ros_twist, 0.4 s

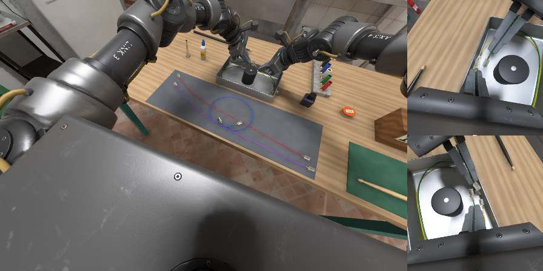R 749 -13 56, 35 53 -78, 93 -26 25, 2. L 776 64 56, 24 -59 -77, -97 -8 -25, 3. Base. Camera 109 24 487, 42 17 -89, 38 -92 0

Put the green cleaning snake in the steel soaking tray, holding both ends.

right_twist: {linear: {x: 0.007, y: -0.015, z: -0.064}, angular: {x: -0.19, y: 0.06, z: 0.02}}
right_gripper: {position: 0.000}
left_twist: {linear: {x: -0.014, y: 0.023, z: -0.064}, angular: {x: 0.20, y: 0.02, z: 0.00}}
left_gripper: {position: 0.000}
cmd_vel: {linear: {x: 0.000, y: 0.000}, angular: {z: 0.000}}
